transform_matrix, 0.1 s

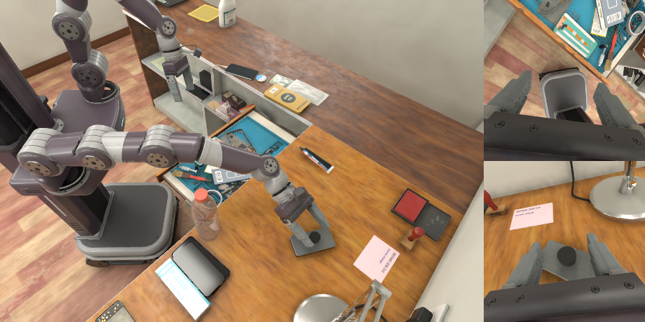R 778 -366 159, 62 -61 -50, -71 -71 0, 66. L 376 160 214, 16 -29 -94, -30 -93 23, 94. Camera 567 -681 889, 2 61 -79, 100 -2 1
right matrix: 0.353 -0.705 0.615 0.778 -0.351 -0.709 -0.612 -0.366 0.867 0.000 -0.497 0.159; gripper: 0.066
left matrix: 0.941 -0.298 0.161 0.376 -0.244 -0.926 -0.288 0.160 0.235 0.232 -0.944 0.214; gripper: 0.094

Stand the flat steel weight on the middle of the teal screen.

right matrix: 0.354 -0.705 0.614 0.783 -0.352 -0.709 -0.611 -0.371 0.867 0.000 -0.499 0.143
left matrix: 0.941 -0.298 0.162 0.375 -0.244 -0.926 -0.288 0.160 0.236 0.232 -0.944 0.214
